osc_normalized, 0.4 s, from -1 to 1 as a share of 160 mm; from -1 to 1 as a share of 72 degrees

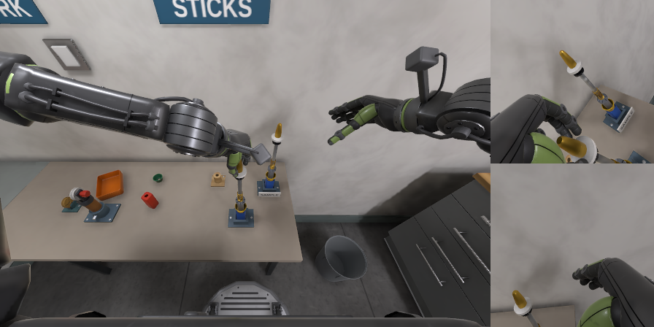R 462 -221 404, 23 63 -74, 94 -34 0, 96, tips 15 -12 123, 21 106 124, 4 106 125, -13 107 122, -28 104 102. L 398 16 321, 3 -2 -100, -91 42 -3, 28, tips 15 -25 125, 24 -69 125, 6 -68 125, -10 -40 66, -21 -39 60. Base. Head 0 49. Camera 101 0 673, 66 0 -75, 0 -100 0

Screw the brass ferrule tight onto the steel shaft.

[-0.002, -0.007, 0.000, 0.000, 0.000, 0.000, -1.00, 0.000, 0.000, 0.000, 0.000, 0.000, 0.000, 0.000, 0.000, 0.000, 0.000, 0.000, 0.000, 0.000, 0.000, 0.000, -0.003, -0.015, -0.010, -0.015, 0.012, 0.611, 0.41, 0.000, 0.000, 0.000, 0.000, 0.000, 0.000, 0.000, 0.000, 0.000, 0.000, 0.000, 0.000, 0.000, 0.000, 0.000, 0.000, 0.000, 0.000, 0.000, 0.000]
